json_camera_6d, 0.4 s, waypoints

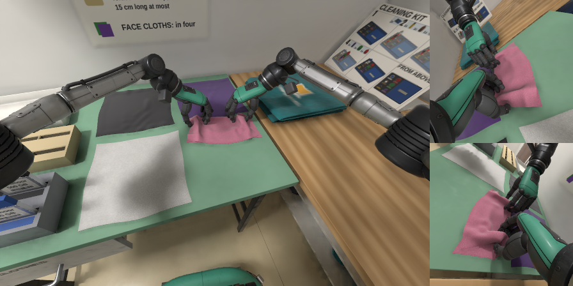R 90 -86 603, -7 68 73, -100 -2 -8, 29, tips 16 28 123, 21 71 125, 4 73 125, -13 71 122, -27 73 110. L -58 -72 584, 0 67 74, -95 24 -21, 37, tips 15 -20 125, 21 -73 126, 4 -72 125, -12 -72 122, -28 -74 109. Base. Head -10 38. Camera 1218, 4 -64 -76
{"right": {"position": [0.090, -0.086, 0.603], "rotation": [0.037, 0.735, -0.677, -0.997, -0.020, -0.076], "gripper": 0.029, "thumb": [0.016, 0.028, 0.123], "index": [0.021, 0.071, 0.125], "middle": [0.004, 0.073, 0.125], "ring": [-0.013, 0.071, 0.122], "little": [-0.027, 0.073, 0.110]}, "left": {"position": [-0.058, -0.072, 0.584], "rotation": [0.318, 0.704, -0.635, -0.948, 0.238, -0.211], "gripper": 0.037, "thumb": [0.015, -0.020, 0.125], "index": [0.021, -0.073, 0.126], "middle": [0.004, -0.072, 0.125], "ring": [-0.012, -0.072, 0.122], "little": [-0.028, -0.074, 0.109]}, "base": [0.000, 0.000, 0.000], "head": [-0.174, 0.665]}

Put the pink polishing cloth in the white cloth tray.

{"right": {"position": [0.089, -0.086, 0.604], "rotation": [0.037, 0.735, -0.677, -0.997, -0.021, -0.077], "gripper": 0.005, "thumb": [0.017, 0.043, 0.119], "index": [0.021, 0.061, 0.123], "middle": [0.004, 0.064, 0.124], "ring": [-0.013, 0.064, 0.122], "little": [-0.028, 0.066, 0.109]}, "left": {"position": [-0.057, -0.072, 0.586], "rotation": [0.318, 0.704, -0.635, -0.948, 0.237, -0.211], "gripper": 0.001, "thumb": [0.017, -0.048, 0.118], "index": [0.021, -0.059, 0.123], "middle": [0.004, -0.065, 0.124], "ring": [-0.012, -0.066, 0.122], "little": [-0.028, -0.068, 0.109]}, "base": [0.000, 0.000, 0.000], "head": [-0.176, 0.665]}
